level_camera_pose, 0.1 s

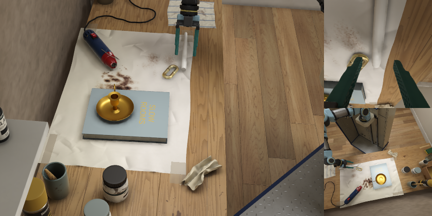R 119 1086 1373, -4 86 -50, 100 0 -9, 55. Camera 1136, 2 71 70, 100 -3 0
R530772593496586450600500491055

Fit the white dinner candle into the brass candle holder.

R529773594496586450600500492042
